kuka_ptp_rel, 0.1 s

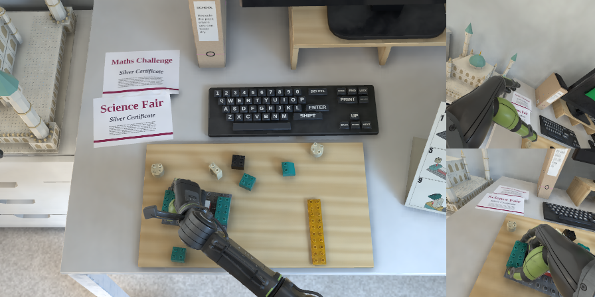R joints 23 17 -53 99 4 -61 75, 469 19 38, 7 44 -90, 99 -14 1, 38, tips 17 10 124, 16 81 125, 7 45 63, -10 43 57, -22 41 51. L joints 11 53 19 115 76 -61 67, 495 328 392, 40 -83 -38, -89 -45 5, 96, tips 15 12 123, 21 -106 124, 4 -106 125, -13 -107 122, -28 -104 102. Torso joints 429. Base. Camera 5 -183 1395, 41 5 -91, 2 -100 -5

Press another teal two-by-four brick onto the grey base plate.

R: GRIP(23.5)
